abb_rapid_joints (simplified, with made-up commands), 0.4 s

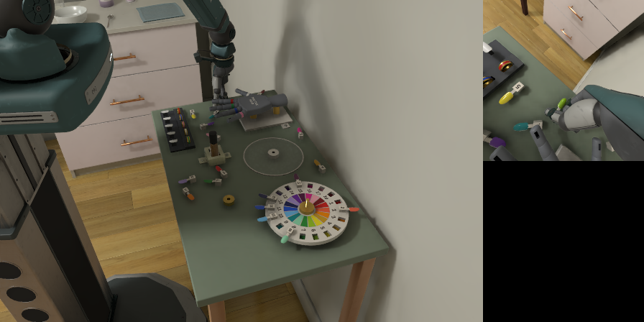R joints -57 84 58 37 -45, 369 459 813, 13 -59 -80, -17 78 -60, 0, tips 45 47 119, 21 48 122, 5 34 82. Torso joints 824. Base. Camera 393 -664 1517, 2 77 -64, 100 -4 -2
MoveAbsJ [-57.4,84.0,58.5,37.4,-45.0], v10, fine, tool0;
g_MoveTo 0.0;
Set_thumb [45.4,47.2,118.7];
Set_index [20.6,47.5,121.5];
Set_middle [5.2,33.5,82.4];
Set_torso [824.4];
Set_base [0.0,0.0,0.0];

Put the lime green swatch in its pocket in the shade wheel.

MoveAbsJ [-57.3,81.1,61.5,37.4,-44.9], v40, fine, tool0;
Set_thumb [43.6,48.7,118.6];
Set_index [20.6,48.0,121.5];
Set_middle [5.2,33.6,82.5];
